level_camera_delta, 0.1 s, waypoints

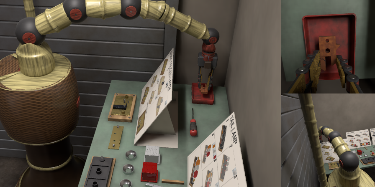R 329 1019 1453, 0 100 0, -99 0 11, 31. Base. Camera 1078, 0 59 80, 100 0 0

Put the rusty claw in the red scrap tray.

R500502500500499500491 B500500500
